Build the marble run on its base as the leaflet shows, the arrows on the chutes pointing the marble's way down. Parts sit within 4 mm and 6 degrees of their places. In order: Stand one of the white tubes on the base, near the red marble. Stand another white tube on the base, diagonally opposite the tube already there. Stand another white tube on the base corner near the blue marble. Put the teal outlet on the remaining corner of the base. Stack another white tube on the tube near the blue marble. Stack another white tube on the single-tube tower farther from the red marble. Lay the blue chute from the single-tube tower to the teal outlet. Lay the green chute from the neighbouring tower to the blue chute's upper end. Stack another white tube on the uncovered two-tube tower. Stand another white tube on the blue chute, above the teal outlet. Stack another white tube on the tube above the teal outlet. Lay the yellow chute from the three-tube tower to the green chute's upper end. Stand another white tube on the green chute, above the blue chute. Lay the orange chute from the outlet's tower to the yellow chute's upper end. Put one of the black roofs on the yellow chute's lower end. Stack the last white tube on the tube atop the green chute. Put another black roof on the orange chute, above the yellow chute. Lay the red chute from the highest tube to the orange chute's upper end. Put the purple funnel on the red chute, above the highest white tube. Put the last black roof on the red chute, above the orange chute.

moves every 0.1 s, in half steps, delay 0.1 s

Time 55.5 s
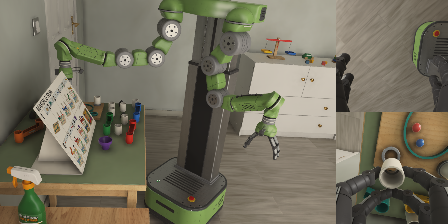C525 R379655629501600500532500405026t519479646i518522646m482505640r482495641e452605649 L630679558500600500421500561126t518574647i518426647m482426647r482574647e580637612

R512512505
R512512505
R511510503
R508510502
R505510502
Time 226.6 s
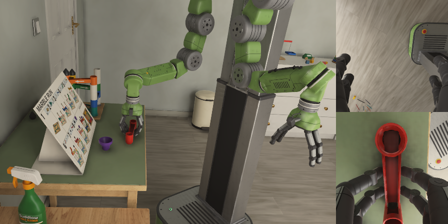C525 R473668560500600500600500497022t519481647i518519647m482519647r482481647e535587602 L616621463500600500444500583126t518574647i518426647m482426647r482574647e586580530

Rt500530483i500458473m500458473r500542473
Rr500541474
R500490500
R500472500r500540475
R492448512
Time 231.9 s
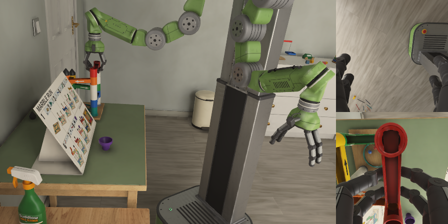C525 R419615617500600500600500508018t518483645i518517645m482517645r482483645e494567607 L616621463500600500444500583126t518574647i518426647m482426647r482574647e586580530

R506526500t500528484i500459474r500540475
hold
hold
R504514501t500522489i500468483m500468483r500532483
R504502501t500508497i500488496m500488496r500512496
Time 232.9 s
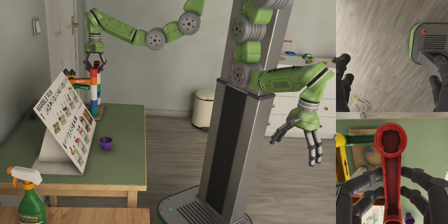C525 R420615617501600500600499508023t518481645i518520646m482520646r482480646e494568607 L616621463500600500444500583126t518574647i518426647m482426647r482574647e586580530

R503498500t500493501i500507501m500507501r500493501
Rt500495501
hold
R503494500t500497500i500504500m500504500r500496500
R503480500t500491500i500509500m500509500r500491500
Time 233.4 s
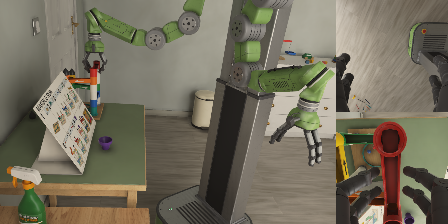C525 R420615617501600500600499508036t518474646i518526646m482526646r482474646e494568607 L616621463500600500444500583126t518574647i518426647m482426647r482574647e586580530

R503462500t500488500i500512500m500512500r500488500
R503444497
R502440486
R504464455
R505498423
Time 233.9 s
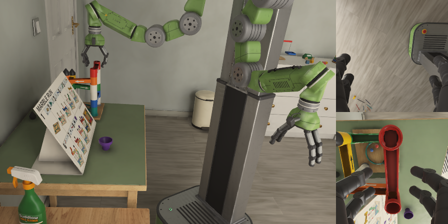C525 R420605616500600500600500508060t518462646i518538646m482538646r482462646e493563607 L616621463500600500444500583126t518574647i518426647m482426647r482574647e586580530

R509530398
R513550388
R524562384500502500500
R535564388
R543566393499502501500
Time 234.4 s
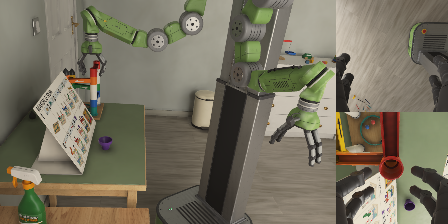C525 R422613591501600501600499507061t518461646i518538646m482538646r482461646e496568598 L616621463500600500444500583126t518574647i518426647m482426647r482574647e586580530

R546566396
R548568394497502500500
R548568394497502500500
R546568396
R546566396499502501500
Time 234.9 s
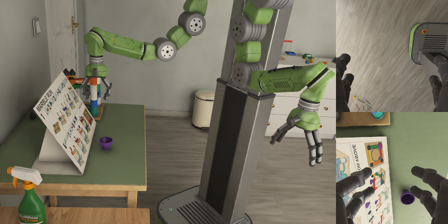C525 R433630564501600501600499506061t518461646i518539646m482538646r482461646e504576590 L616621463500600500444500583126t518574647i518426647m482426647r482574647e586580530

R546566396
R546566396499502501500
R542562403
R539554413
R528540436
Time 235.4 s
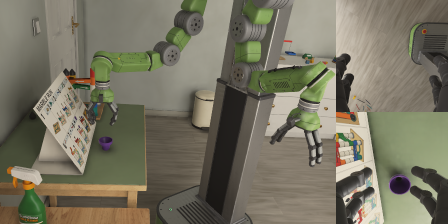C525 R445647537500600501600500504061t518461646i518539646m482539646r482461646e507578581 L616621463500600500444500583126t518574647i518426647m482426647r482574647e586580530

R519524461
R509510484
hold
R500500503
hold
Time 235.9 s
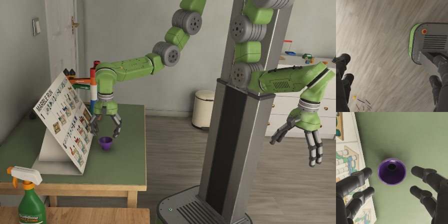C525 R449654527500600501600500504061t518461646i518539646m482539646r482461646e506577577 L616621462500600500444500583126t518574647i518426647m482426647r482574647e586580530

R500504503
R500526503
R503550503
R501546501
R501526501
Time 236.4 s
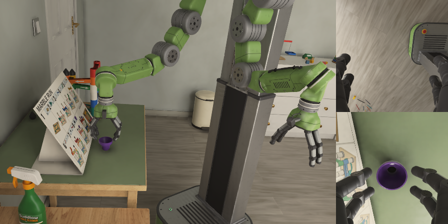C525 R449659527500600501600500504061t518461646i518539646m482539646r482461646e505577576 L616621463500600500444500583126t518574647i518426647m482426647r482574647e586580530

R499510501
R501506501
R501502501
hold
hold
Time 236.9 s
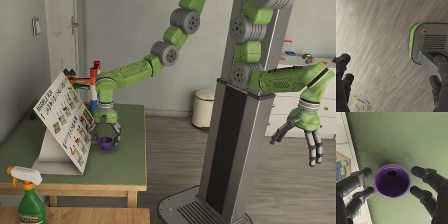C525 R449663527500600500600500504061t518461646i518539646m482539646r482461646e504577575 L616621463500600500444500583126t518574647i518426647m482426647r482574647e586580530

hold
hold
R500498503
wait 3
Rt500505500i500494500m500494500r500506500
Rt500511500i500489500m500489500r500511500
Rt500512500i500488500m500488500r500512500
Rt500511500i500488500m500488500r500512500
Rt500504499i500492498m500492498r500508498
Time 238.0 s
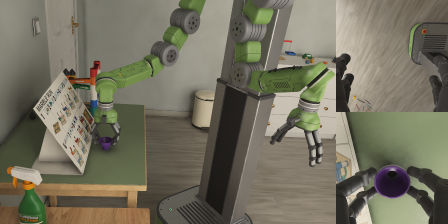C525 R449663527500600500600500504047t518469646i518532647m482532647r482468646e504577575 L616621463500600500444500583126t518574647i518426647m482426647r482574647e586580530

Rt500517494i500474491m500473490r500525491
Rt500529487i500459479m500458479r500541480
Rt500532485i500456476m500455476r500545476
R501490501i500457478m500456477r500544477
R500474503r500543478
